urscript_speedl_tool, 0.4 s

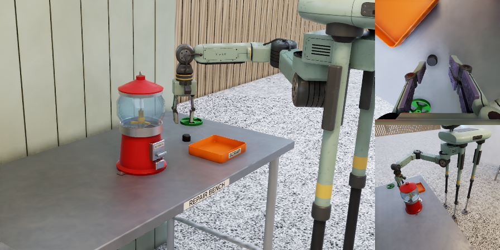R -4 545 1827, 0 100 0, -98 0 -18, 48. Base. Camera 645, 1 30 95, 100 -2 0

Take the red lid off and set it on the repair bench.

speedl(in_tool([0.118, 0.107, -0.231, -0.02, 0.00, 0.51]), a=5)
rq_move(154)
set_base([0.000, 0.000, 0.000])
